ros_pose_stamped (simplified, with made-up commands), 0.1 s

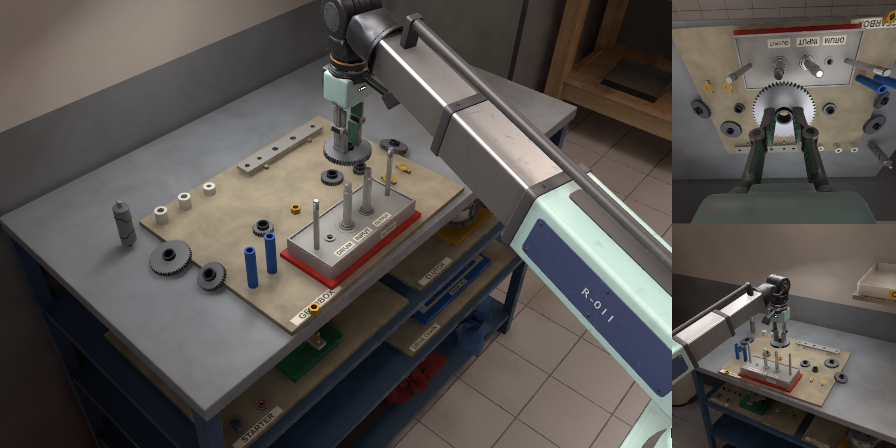R 744 -168 190, 0 0 -100, -2 100 0, 22. Base. Camera 125 540 826, 50 -55 -66, -73 -68 1
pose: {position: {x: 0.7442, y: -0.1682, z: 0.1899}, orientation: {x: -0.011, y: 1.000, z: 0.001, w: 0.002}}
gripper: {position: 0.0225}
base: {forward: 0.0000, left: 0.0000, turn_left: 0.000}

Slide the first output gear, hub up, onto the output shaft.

pose: {position: {x: 0.7015, y: -0.1733, z: 0.1918}, orientation: {x: -0.011, y: 1.000, z: 0.001, w: 0.000}}
gripper: {position: 0.0122}
base: {forward: -0.0002, left: 0.0000, turn_left: 0.000}
